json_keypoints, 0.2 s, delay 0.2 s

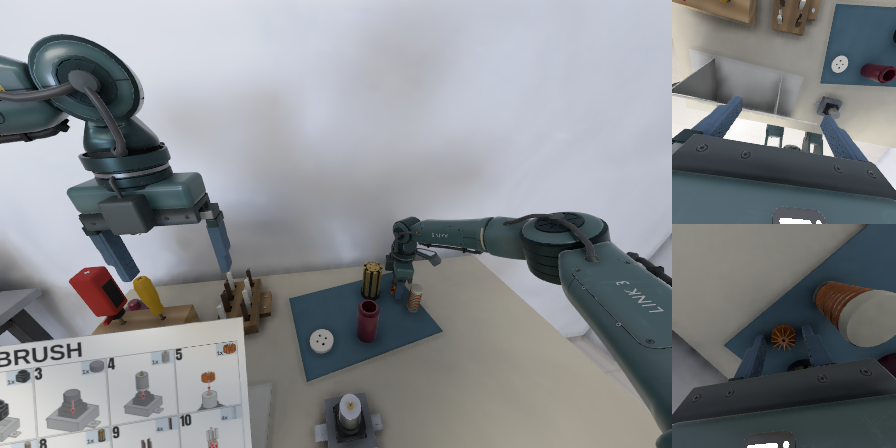R 589 -274 19, 1 1 -100, -97 26 -1, 50. L 384 162 331, 0 0 -100, 0 -100 0, 110. Base. Head -9 29. Camera 119 -14 529, 86 -13 -49, -15 -99 0
{"right": {"points": [587.9, -274.4, 139.4, 623.2, -282.6, 19.8, 555.6, -264.5, 19.1]}, "left": {"points": [383.7, 162.1, 451.5, 384.0, 97.0, 331.5, 383.8, 227.0, 331.5]}, "base": [0.0, 0.0, 0.000], "head": [-0.151, 0.514]}

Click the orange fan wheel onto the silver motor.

{"right": {"points": [588.0, -274.6, 139.0, 599.2, -276.2, 19.1, 579.9, -271.1, 18.9]}, "left": {"points": [383.8, 162.1, 451.4, 384.1, 97.0, 331.5, 383.9, 227.0, 331.4]}, "base": [-0.2, -0.1, 0.000]}
